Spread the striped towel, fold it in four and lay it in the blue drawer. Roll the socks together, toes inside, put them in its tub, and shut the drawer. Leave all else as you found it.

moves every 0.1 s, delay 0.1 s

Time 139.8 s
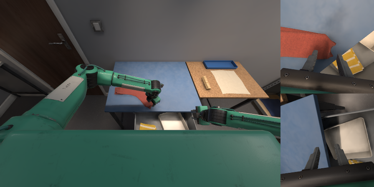C558 R596666308500592539500539408038e661565244 L521674333499600501559501419050e434590329 E500557

L499513499
L500510499
L499508500500500500490
L498504500
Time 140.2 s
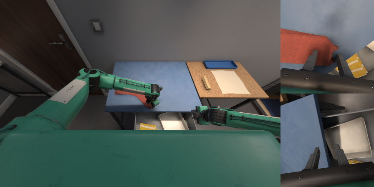C558 R596666308500592539500539408038e661565244 L521682333499600502559502419050e435594327 E500557

L497502501500500500481
hold
L498502500500500500490
L497502500
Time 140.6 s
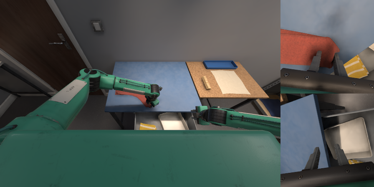C558 R596666308500592539500539408038e661565244 L521682334498600502559503419022e435594327 E500557

L497502500499500499490
L497502501
L498502500500500500495
L497502501500500500495
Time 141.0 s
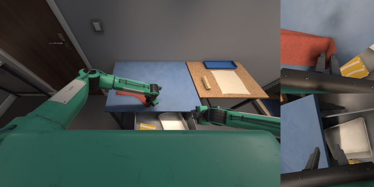C558 R596666308500592539500539408038e661565245 L520682335499600502559502419011e434594327 E500557

hold
hold
hold
L497488500493499495490
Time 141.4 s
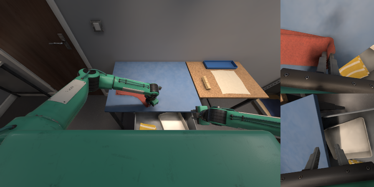C558 R596666308500592539500539408038e661565245 L520682335499600502559502419006e434594327 E500557

L496476502485499490500e477495501
L493474507480500486500
L489480513478500484500
L486489518478500483500
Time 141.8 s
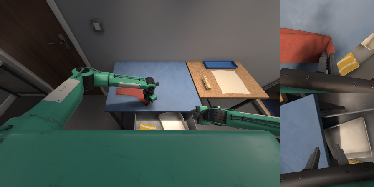C558 R596665308499592539500539408038e661565244 L518674337514597480557476422005e422594326 E500557

L485496519479500484500
L487504516480500485500
L490510513482500486500
L492513509484500487500
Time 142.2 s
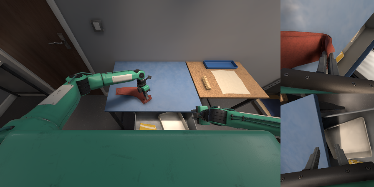C558 R596665308500592539500539408038e661565244 L512674345535581452548441435005e420604321 E500557

L493512508485500489514
L494507506491500493507
L496500503497500498517
L496495502
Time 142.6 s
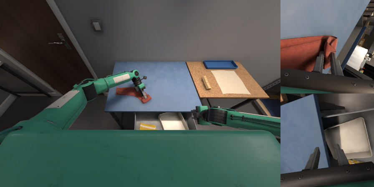C558 R596666308500592539500539408038e661565244 L510678348544566439539425447014e425609319 E500557

L495493504501500501517
L489487513505500503500
L484481520509500506500e489477511
L491476511516500512500
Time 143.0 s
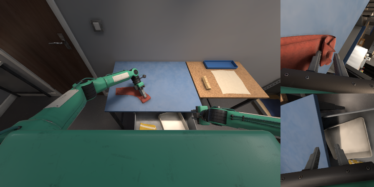C558 R596666308499592539500539408038e661565244 L507674353542570442541428443033e421604321 E500557

L502475495522500516500
L509476485525500518500
L510480483525500518507
L511490482525500518500
